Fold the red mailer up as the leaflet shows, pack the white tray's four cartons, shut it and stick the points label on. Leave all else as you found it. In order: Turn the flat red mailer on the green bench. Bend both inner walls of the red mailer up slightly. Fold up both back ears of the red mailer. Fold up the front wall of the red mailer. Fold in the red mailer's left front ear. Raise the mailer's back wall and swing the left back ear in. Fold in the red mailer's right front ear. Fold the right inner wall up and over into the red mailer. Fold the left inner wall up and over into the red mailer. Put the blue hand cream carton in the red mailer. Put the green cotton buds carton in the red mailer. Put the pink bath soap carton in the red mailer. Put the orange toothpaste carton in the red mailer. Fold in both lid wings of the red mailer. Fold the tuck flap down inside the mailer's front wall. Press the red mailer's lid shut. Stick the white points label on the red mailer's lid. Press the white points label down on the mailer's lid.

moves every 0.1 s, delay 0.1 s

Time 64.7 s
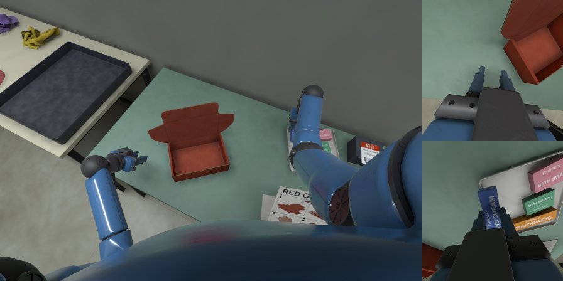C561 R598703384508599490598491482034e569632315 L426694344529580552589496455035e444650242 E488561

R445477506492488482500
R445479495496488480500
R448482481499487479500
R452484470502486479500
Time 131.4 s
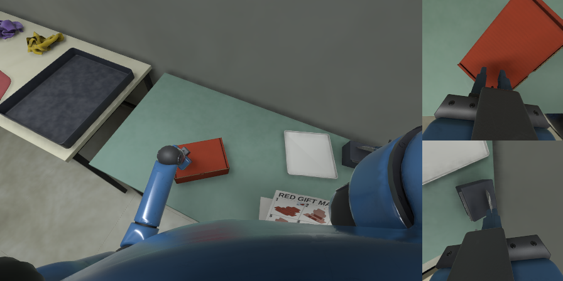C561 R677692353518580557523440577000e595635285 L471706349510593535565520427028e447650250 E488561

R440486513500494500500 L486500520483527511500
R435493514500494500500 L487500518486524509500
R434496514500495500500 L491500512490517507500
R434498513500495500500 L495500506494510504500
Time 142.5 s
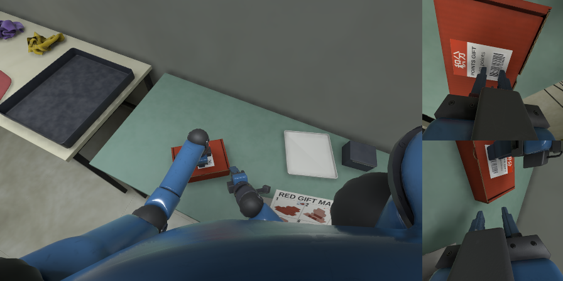C561 R523700328486571569485429569040e578638227 L488716347500600503520503402028e458644273 E488561

hold
hold
L498493496500500499512
R501500502 L494478492502499499500
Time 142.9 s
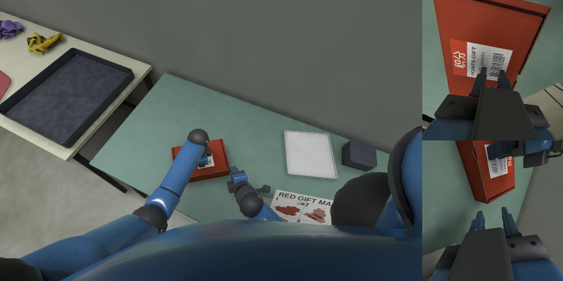C561 R523700328486571569485429569040e578638227 L488716347500600503520503402028e458644273 E488561

L483474484507495496500
L471482470511491494500
L464486463514489493500
L462486462515488492500
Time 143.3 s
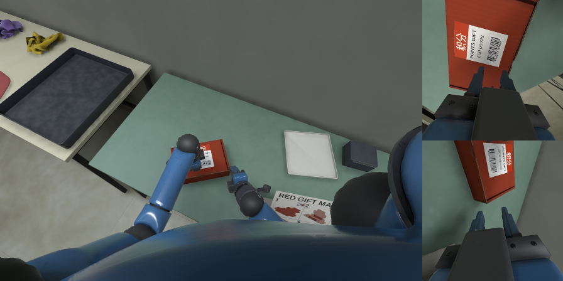C561 R523700328486571569485430569040e578638225 L481707338504599512527510404040e450649255 E488561

L462488463514488492500
L465489466513489493500
L474491475510492495500
L484494484507494497500
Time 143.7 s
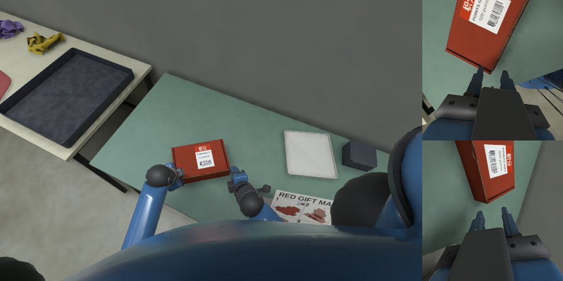C561 R523700328486571569485429569040e578638226 L465702323512593534545526415040e442649225 E488561

L492497492
L497499497501499500500
hold
hold
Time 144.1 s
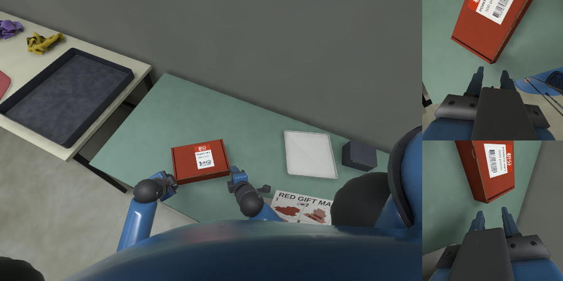C561 R523700328486571569485429569040e578638226 L460700318512591541550530419040e441647215 E488561

hold
hold
R500500499
R499500498
hold
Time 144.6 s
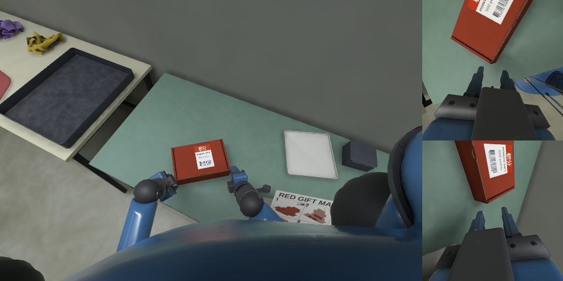C561 R523700328486571569485429569040e578638226 L460700318512591541550530419040e441647215 E488561

hold
hold
hold
hold
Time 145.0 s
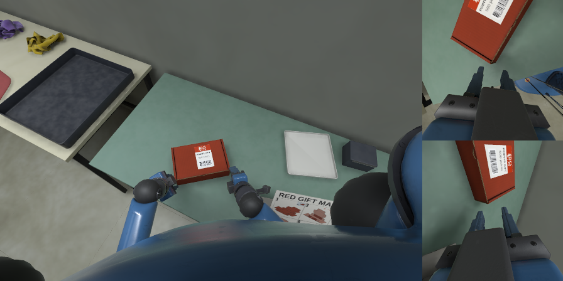C561 R523700328486571569485429569040e579638226 L460700318512591541550530419040e441647215 E488561

hold
hold
hold
hold
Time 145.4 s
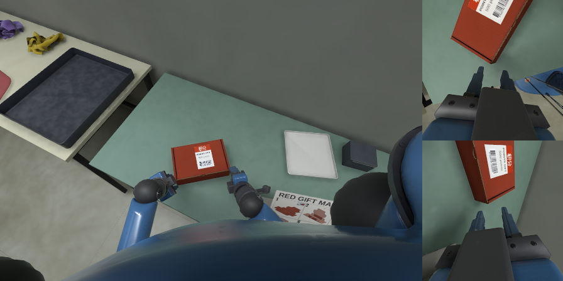C561 R523700328486571569485429569040e579638226 L460700318512591541550530419040e441647215 E488561

done
